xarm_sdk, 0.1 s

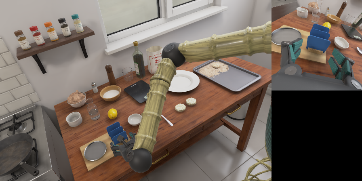R 717 114 924, 75 -44 -50, -51 -86 -1, 91. Base. Camera 292 495 1632, 48 -64 -60, -85 -49 -16
arm.set_servo_cartesian([717.1, 113.7, 923.7, -179.4, -60.0, -31.2])
arm.set_gripper_position(694)
base.move(0.0, 0.0, 0.0)

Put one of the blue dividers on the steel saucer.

arm.set_servo_cartesian([717.0, 113.7, 923.6, -179.4, -60.0, -31.2])
